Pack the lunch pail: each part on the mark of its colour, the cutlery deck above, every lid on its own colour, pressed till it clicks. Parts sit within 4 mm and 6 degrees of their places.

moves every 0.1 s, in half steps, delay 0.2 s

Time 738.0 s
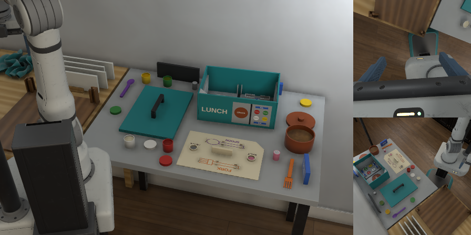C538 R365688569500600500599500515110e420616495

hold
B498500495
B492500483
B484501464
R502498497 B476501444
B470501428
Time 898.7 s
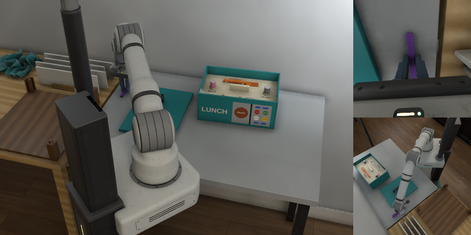C538 R440798676500600500404500528013e459690600

R500478500
R507454497
R532426486500506500500
R563412473500514500500
R592410459500530500500
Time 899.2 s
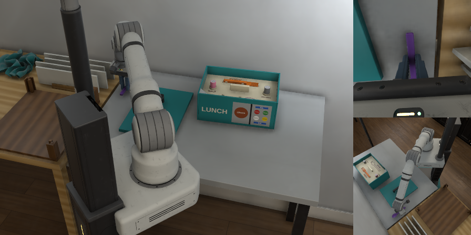C538 R440794676500600500404500528013e459687599

R608418451500542500500
R618430446498552499500
R624438445497556500500
R628446443497556500500
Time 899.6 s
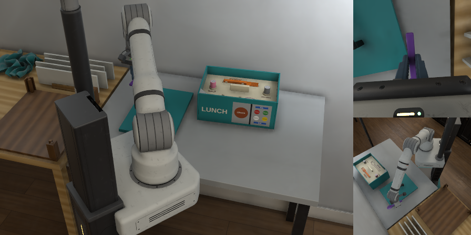C538 R457777669500600501411500546013e469667592

R629450444498556499500
R630454442500556497500
R630458442498556499500
R632462440498556499500
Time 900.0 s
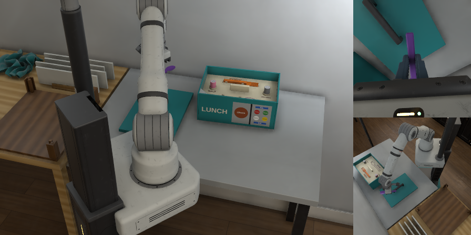C538 R482765658499600500435500576013e483652583

R633466442498558499500
R633472442498558499500
R634476440500556500500
R634484440500554500500
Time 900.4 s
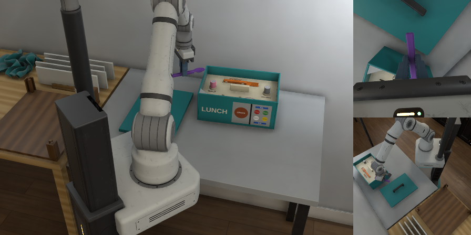C538 R509757646500600500470500596013e495643573

R634492440500552497500
R629506444500540497500
R619522449498528499500
R582536462
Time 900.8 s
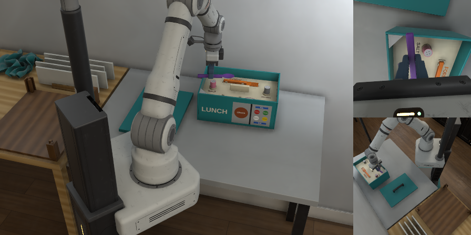C538 R537753634499600500509500600013e508640565

R545540480
R515526493500500497500
hold
R500500500
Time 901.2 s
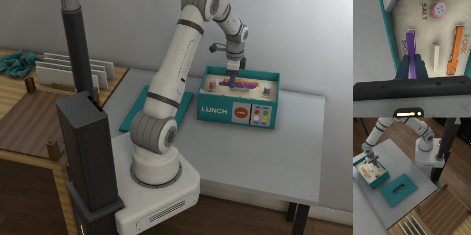C538 R555760626499600500522501598013e518643564

hold
hold
hold
R500520503502500501500
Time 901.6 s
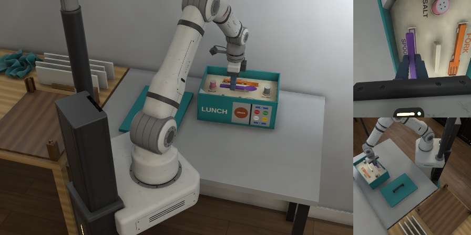C538 R555761626500600500522500598013e518644565

R503542507
R502554504502500501500
R502546501503500500500
R500526497
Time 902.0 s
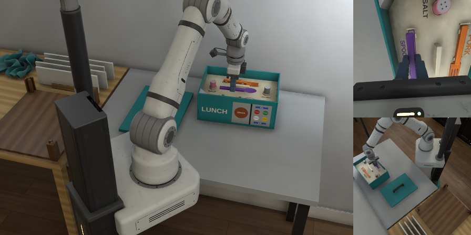C538 R556765627500600500522500598013e519646566

hold
hold
hold
R500500500
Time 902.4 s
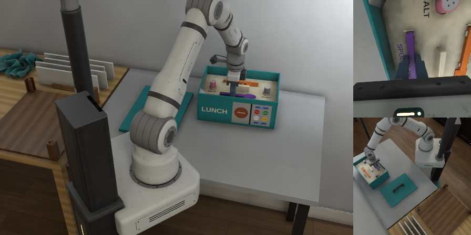C538 R556771627500600501522499598013e521648568

R500502500498500499500
R500506500
R500508500
R500508500
R500506500
R500506500
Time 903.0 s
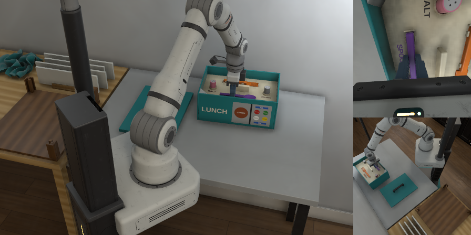C538 R556772627500600500522499598013e521649569

R500508500
R500508500
hold
hold
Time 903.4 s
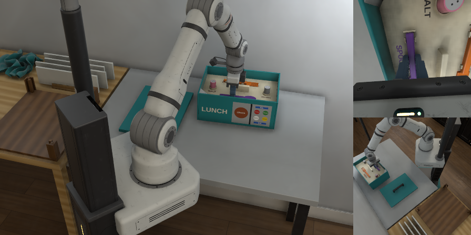C538 R556774627500600501522499598013e522650570

R500502500500500500511
hold
R500500500
hold
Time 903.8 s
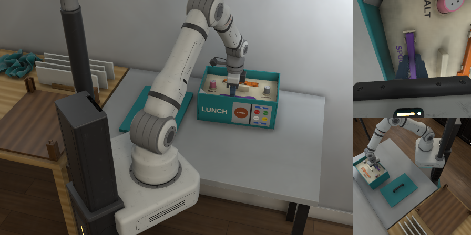C538 R556774627500600501522499598016e522650570

hold
hold
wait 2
R498476499
R490450500500496500503
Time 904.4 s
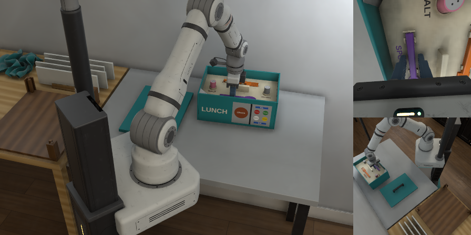C538 R556774627500600501522499598024e522650570

R461428504500482500500
R424424508500462500507
R390438514500442500500
R370460515500428500504
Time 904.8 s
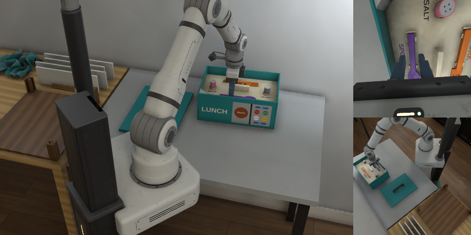C538 R555768627500600501520499598026e518645567

R360484515499420502500
R359500517499418502500
R359514517499418502500
R359524517500418500500
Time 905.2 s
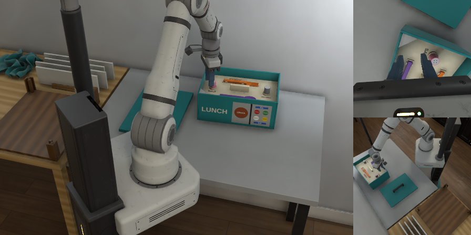C538 R528757630500600501470499595035e504637564

R364536517500418500500
R370548515500420500503
R385564515499432502500
R404574511500448503500
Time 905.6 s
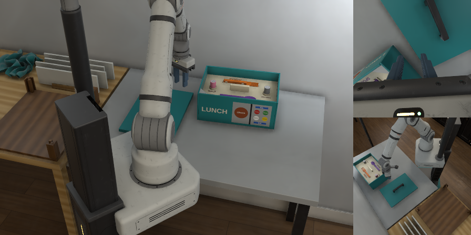C538 R500761633501600500422501563035e491637567

R437570507500470503500
R469554503
R492528501
R500510500
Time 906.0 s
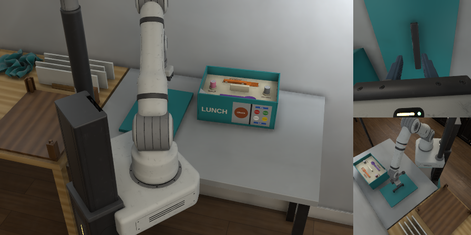C538 R481773635500600500405500531038e481645576

hold
R501500498500500500500
R500502500
R500516500
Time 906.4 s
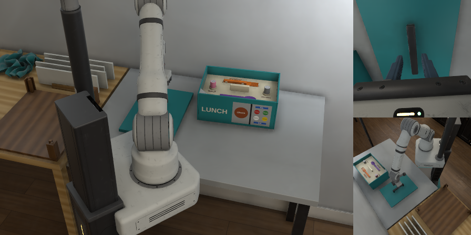C538 R479779635500600500404500529038e480647578

R500534500
R500556500500498500500
R500568500500498500488
R498560499
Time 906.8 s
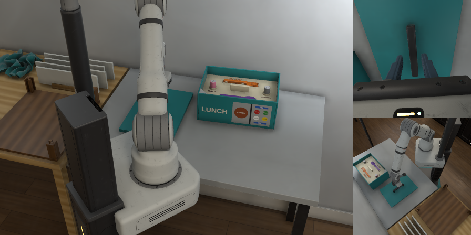C538 R479782635500600500404500529038e480649580

R500542500
R500520500
R500508500
hold
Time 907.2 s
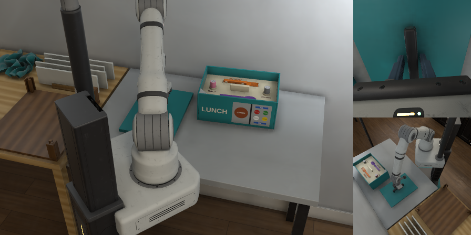C538 R479794635500600500404500528027e480656586

R500498500501500498483
R500498500
R500498500500500500500
hold
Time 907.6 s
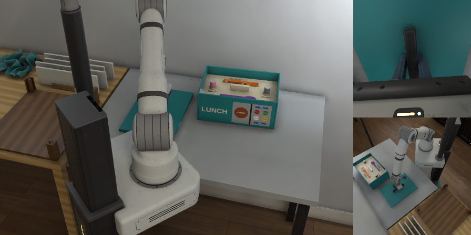C538 R479795635500600500404500528018e480657586

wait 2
R500482500
R500460500
R500428500
R500404497
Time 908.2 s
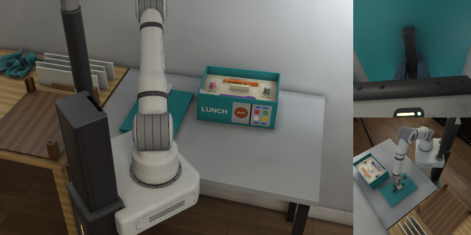C538 R479794635500600500404500528018e480656586

R500386500
R500378500
R509380501500502500500
R522388500500506500500
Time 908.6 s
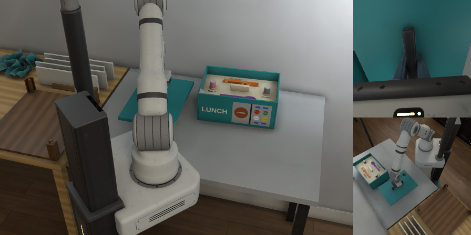C538 R479776635500600500404500528018e480645577

R554410503500524500500
R584434505500542500500
R606458505500556500500
R611474504500560500500
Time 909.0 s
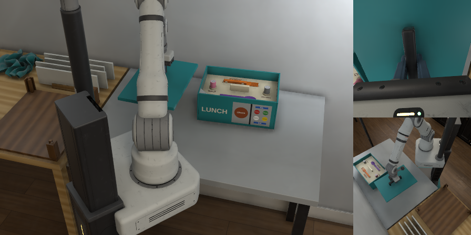C538 R483754635500600500406500534018e483635565

R613486503500564500500
R614494504501564498500
R616500505500564497500
R614504504498564499500
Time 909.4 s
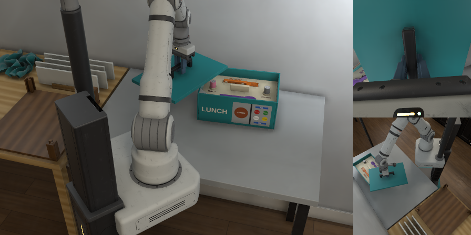C538 R506748637499600500429500570018e493634563

R613508506500564500500
R613510506501564498500
R614514504501564498500
R611518504501562498500
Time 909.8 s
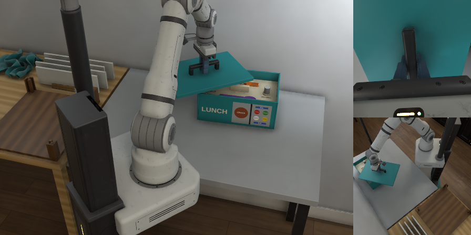C538 R529749638499600500468500595018e504638565

R611522504500554500500
R604524504498542499500
R583524504500524500500
R555520502501508498500
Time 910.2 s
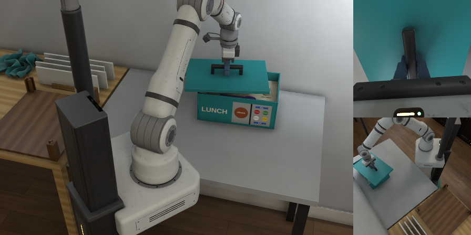C538 R552753639499600500511500599018e516646569

R524510500
R507502500
hold
hold
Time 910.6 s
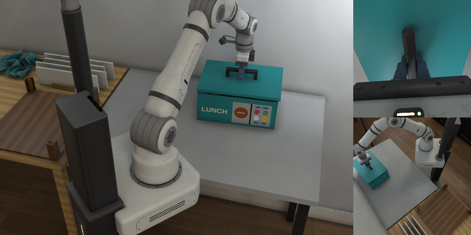C538 R565758640500600500522500598018e523652571

hold
hold
R498496499
hold
R498496499
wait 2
R499498502499500502500
R498500503498500503500
